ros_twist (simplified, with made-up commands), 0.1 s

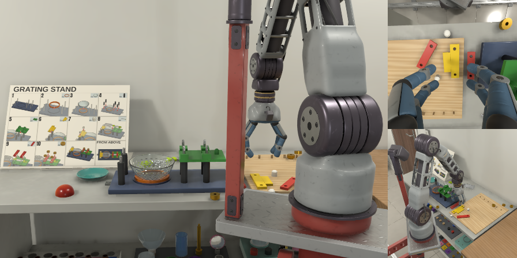R 583 222 946, 0 0 -100, -43 90 0, 59, tips 18 -39 147, 18 36 147, -18 37 147, -18 -37 146. Base. Camera -582 -46 1281, 90 38 -22, 39 -92 0

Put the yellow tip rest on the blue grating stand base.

twist: {linear: {x: 0.004, y: -0.004, z: -0.112}, angular: {x: 0.00, y: 0.00, z: 0.00}}
gripper: {position: 0.060}
thumb: {thumb_x: 0.000, thumb_y: 0.000, thumb_z: 0.000}
index: {index_x: 0.000, index_y: 0.000, index_z: 0.000}
middle: {middle_x: 0.000, middle_y: 0.000, middle_z: 0.000}
ring: {ring_x: 0.000, ring_y: 0.000, ring_z: 0.000}
cmd_vel: {linear: {x: 0.000, y: 0.000}, angular: {z: 0.00}}
